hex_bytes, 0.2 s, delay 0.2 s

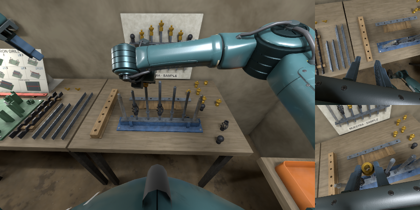R -51 267 428, 11 69 71, 99 -1 -15, 30. L -376 142 375, 19 90 39, 90 0 -44, 33. Base. Head 0 43. Camera 564, 0 69 73, 100 0 0

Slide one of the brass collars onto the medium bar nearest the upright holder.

7D8800818800800800FFF800800800800800800B21800800800800800
